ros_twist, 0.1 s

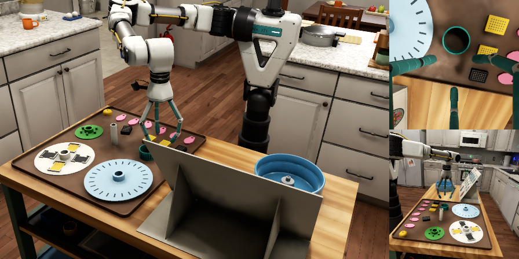R 531 -202 93, 0 0 -100, -93 37 0, 71, tips 0 -42 199, 36 21 199, -36 21 200. Base. Camera 1444 299 728, -80 -33 -50, -41 91 5

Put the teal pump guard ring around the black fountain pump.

twist: {linear: {x: 0.010, y: -0.077, z: -0.061}, angular: {x: 0.00, y: 0.00, z: 0.00}}
gripper: {position: 0.071}
thumb: {thumb_x: 0.000, thumb_y: 0.000, thumb_z: 0.000}
index: {index_x: 0.000, index_y: 0.000, index_z: 0.000}
middle: {middle_x: 0.000, middle_y: 0.000, middle_z: 0.000}
cmd_vel: {linear: {x: 0.000, y: 0.000}, angular: {z: 0.00}}
